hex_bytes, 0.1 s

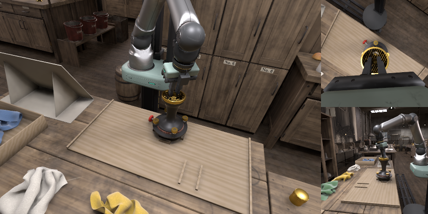R 74 385 580, -9 97 24, 95 1 31, 15. Camera 610, 4 62 78, 100 -6 0

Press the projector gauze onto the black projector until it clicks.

7F97FF7F7800800800FFF
